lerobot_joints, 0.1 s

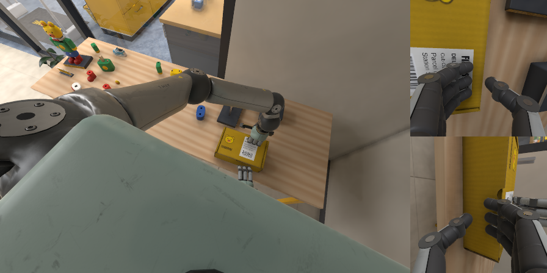R joints 3 31 -91 90 58 -15 31, 356 -52 54, 84 33 -44, 41 16 90, 17, tips 0 -18 145, 23 17 147, 0 16 147, -23 16 147. L joints 62 1 -95 62 -66 -33 -27, 537 -37 101, 20 2 -98, 97 11 20, 19, tips 0 19 145, 23 -17 147, 0 -18 147, -23 -17 147. Torso joints 904. Base. Camera 106 27 849, 38 20 -90, 47 -88 0
{"right_j1.pos": 3.5, "right_j2.pos": 31.1, "right_j3.pos": -91.2, "right_j4.pos": 89.9, "right_j5.pos": 57.9, "right_j6.pos": -14.5, "right_j7.pos": 31.4, "right_grip.pos": 13, "right_thumb_x.pos": 0.0, "right_thumb_y.pos": -18.3, "right_thumb_z.pos": 145.2, "right_index_x.pos": 23.0, "right_index_y.pos": 16.6, "right_index_z.pos": 146.6, "right_middle_x.pos": 0.0, "right_middle_y.pos": 16.4, "right_middle_z.pos": 146.6, "right_ring_x.pos": -23.0, "right_ring_y.pos": 16.4, "right_ring_z.pos": 146.6, "left_j1.pos": 62.1, "left_j2.pos": 1.1, "left_j3.pos": -94.5, "left_j4.pos": 62.5, "left_j5.pos": -66.3, "left_j6.pos": -32.7, "left_j7.pos": -27.5, "left_grip.pos": 15, "left_thumb_x.pos": 0.0, "left_thumb_y.pos": 18.7, "left_thumb_z.pos": 144.9, "left_index_x.pos": 23.0, "left_index_y.pos": -16.9, "left_index_z.pos": 146.7, "left_middle_x.pos": 0.0, "left_middle_y.pos": -17.6, "left_middle_z.pos": 146.6, "left_ring_x.pos": -23.0, "left_ring_y.pos": -16.6, "left_ring_z.pos": 146.8, "t1.pos": 904.4, "forward.pos": 0.0, "left.pos": 0.0, "turn_left.pos": 0.0}

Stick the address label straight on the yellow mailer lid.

{"right_j1.pos": 3.7, "right_j2.pos": 31.0, "right_j3.pos": -91.0, "right_j4.pos": 90.0, "right_j5.pos": 57.5, "right_j6.pos": -14.7, "right_j7.pos": 31.4, "right_grip.pos": 14, "right_thumb_x.pos": 0.0, "right_thumb_y.pos": -18.5, "right_thumb_z.pos": 145.3, "right_index_x.pos": 23.0, "right_index_y.pos": 16.8, "right_index_z.pos": 146.7, "right_middle_x.pos": 0.0, "right_middle_y.pos": 16.9, "right_middle_z.pos": 147.0, "right_ring_x.pos": -23.0, "right_ring_y.pos": 16.3, "right_ring_z.pos": 146.1, "left_j1.pos": 60.9, "left_j2.pos": 2.0, "left_j3.pos": -94.9, "left_j4.pos": 66.2, "left_j5.pos": -67.4, "left_j6.pos": -34.9, "left_j7.pos": -24.5, "left_grip.pos": 20, "left_thumb_x.pos": 0.0, "left_thumb_y.pos": 19.3, "left_thumb_z.pos": 144.5, "left_index_x.pos": 23.0, "left_index_y.pos": -22.9, "left_index_z.pos": 148.5, "left_middle_x.pos": 0.0, "left_middle_y.pos": -23.9, "left_middle_z.pos": 148.6, "left_ring_x.pos": -23.0, "left_ring_y.pos": -24.2, "left_ring_z.pos": 149.5, "t1.pos": 904.0, "forward.pos": 0.0, "left.pos": 0.0, "turn_left.pos": 0.0}
